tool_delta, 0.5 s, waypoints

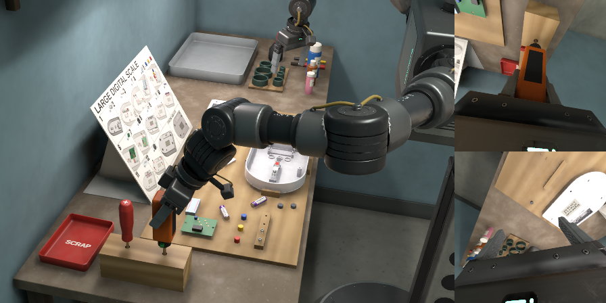R 232 737 1702, -9 99 11, -79 0 -61, 110. L -103 761 949, -49 87 10, -20 -1 -98, 42. Base. Camera 936, 3 53 85, 100 -5 0

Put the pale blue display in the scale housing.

R500500500 L500500500500500500522 B500500500
